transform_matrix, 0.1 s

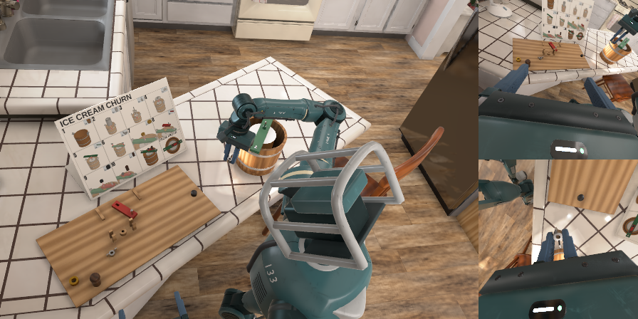R 293 -387 214, 4 14 -99, 98 -22 1, 17. L 357 165 298, 44 -78 -45, -84 -53 10, 110. Base. Camera 227 438 1150, 3 -66 -75, -97 -21 15
right matrix: 0.218 0.975 0.041 0.293 0.965 -0.221 0.143 -0.387 0.148 0.008 -0.989 0.214; gripper: 0.017
left matrix: 0.316 -0.841 0.440 0.357 -0.339 -0.533 -0.775 0.165 0.886 0.095 -0.453 0.298; gripper: 0.110
base: 0.000 0.000 0.000

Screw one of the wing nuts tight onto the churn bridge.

right matrix: 0.245 0.969 0.027 0.263 0.964 -0.247 0.099 -0.430 0.102 0.002 -0.995 0.233; gripper: 0.000
left matrix: 0.316 -0.840 0.441 0.357 -0.340 -0.534 -0.774 0.166 0.886 0.095 -0.454 0.298
